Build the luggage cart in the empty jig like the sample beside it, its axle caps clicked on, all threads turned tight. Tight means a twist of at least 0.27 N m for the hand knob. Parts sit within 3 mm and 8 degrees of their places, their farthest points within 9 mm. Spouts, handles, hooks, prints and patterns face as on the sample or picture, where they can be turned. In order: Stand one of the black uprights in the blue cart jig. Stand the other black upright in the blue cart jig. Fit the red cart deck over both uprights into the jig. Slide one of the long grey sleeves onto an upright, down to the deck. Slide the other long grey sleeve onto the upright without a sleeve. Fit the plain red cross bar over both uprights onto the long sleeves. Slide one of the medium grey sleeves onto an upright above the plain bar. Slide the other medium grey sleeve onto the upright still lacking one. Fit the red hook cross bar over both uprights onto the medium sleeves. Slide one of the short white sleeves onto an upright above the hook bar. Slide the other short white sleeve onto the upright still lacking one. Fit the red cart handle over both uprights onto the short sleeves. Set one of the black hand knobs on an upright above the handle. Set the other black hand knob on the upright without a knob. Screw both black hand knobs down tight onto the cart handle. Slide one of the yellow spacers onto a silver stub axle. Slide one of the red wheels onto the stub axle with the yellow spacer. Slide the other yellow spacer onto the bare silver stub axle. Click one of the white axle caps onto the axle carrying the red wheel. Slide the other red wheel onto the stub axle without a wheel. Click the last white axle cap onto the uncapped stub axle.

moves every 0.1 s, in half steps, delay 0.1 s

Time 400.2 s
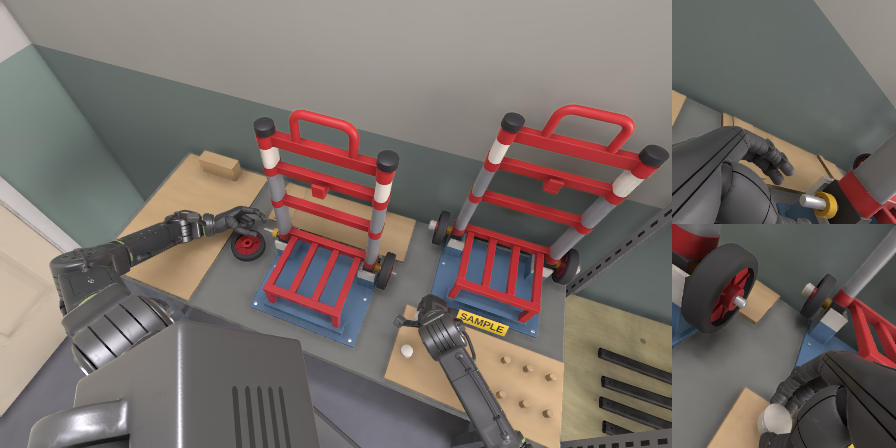C556 R551713325484599506544502590020t513521604i520555605m505554605r492534550l482534545e574669229 L445705385591520465465497406039t512486604i520435606m505435605r492467555l482467550e381654321

R500478506503510536500r500501498l500500498 L479484491531474525500
R498480507503512545500 L485482490532472527500e453474448
R498484509504512547500 L488480487531474531500e456480443
R498484509504514548500 L490478486531476533500e462484442
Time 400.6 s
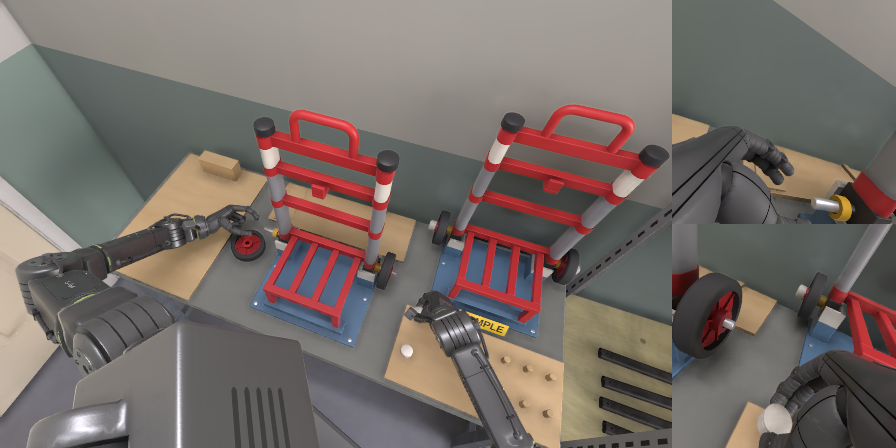C556 R550709326464593509548510587020t513521604i520555605m505554605r492534548l482534543e574669228 L442704385591538484479509403039t512486604i520435606m505435605r492467555l482467550e373649314

R498486509504514548500r499501499l500501499 L490476484530480536500e465480445
R499488511505514550500 L492476486527482538500e471480454
R499492511507514550500 L492476486525486541500
R499494513507514550500 L494476485522488544500
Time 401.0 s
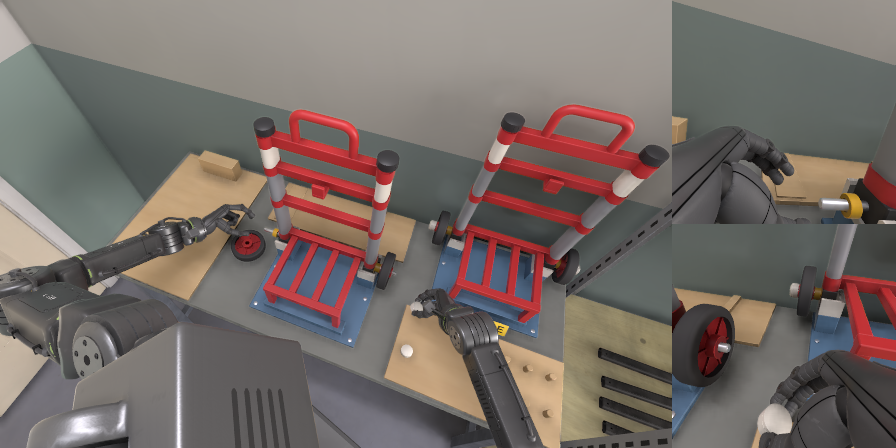C556 R549707328441579515550522584020t513521604i520555605m505554605r491535547l482535542e574670227 L441701383581558501486521403039t512486604i520435606m505435605r492467555l482467550e368645306

R499496511506516548500 L494476485520490546500
R499496511506516546500 L494478487516494545500
R499498511507514542500 L495482489511496543500
R501498510506512538500 L498484492508498539500e493458514
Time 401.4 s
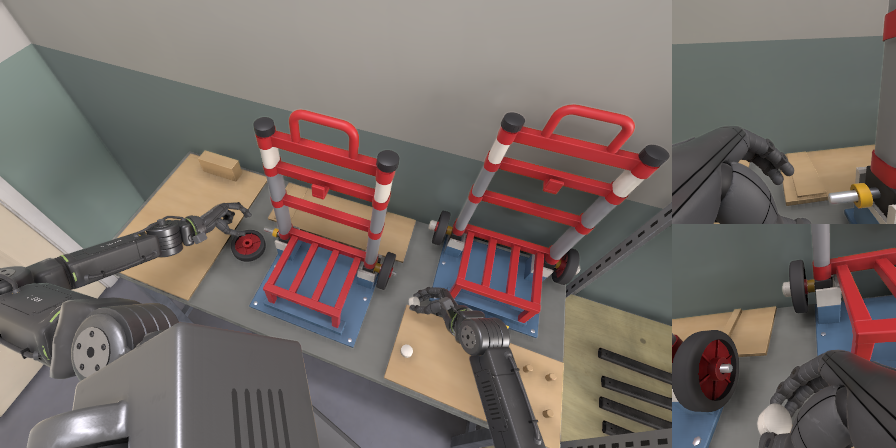C556 R548706330426563522550531581020t513521604i520555605m505554605r491535547l482535542e573671226 L439698382566574510485526405039t512486604i520435606m505435605r492467555l482467550e365640304

R499498513506512538500 L498490492502502541500e496474509
R499500513507514542500 L497494490499506544500e500486508
R498502515506514546500 L497500488491510546500e502488514
R499502519506516548500 L497504490487514547500e508484529
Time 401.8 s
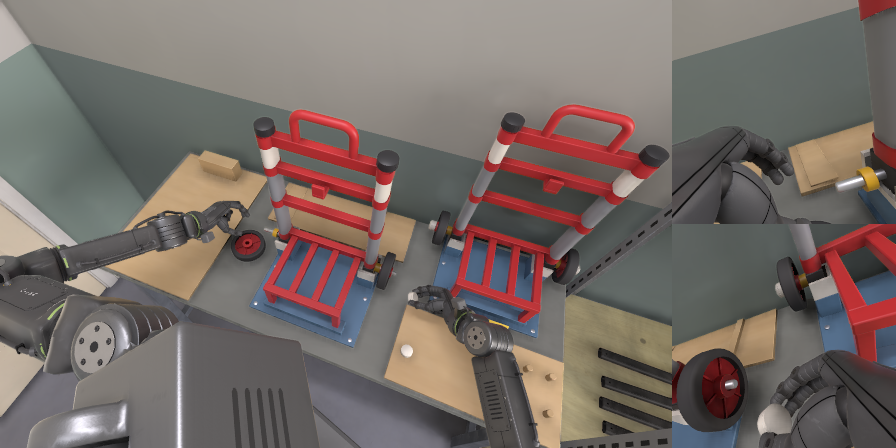C556 R548706333414542530547541578020t513521604i520555605m505554605r491535547l482535542e569674226 L438697381545589510477522405039t512486604i520435606m505435605r492467555l482467550e364634306

R498504523507514550500 L498510492485514545500e512484538
R499506527507514550500 L498516494485514543500e516484543
R500508531506514548500t500513497r500501499 L501526496487514537500e518492543
R498508533506514548500 L503536495487510530500e519498542
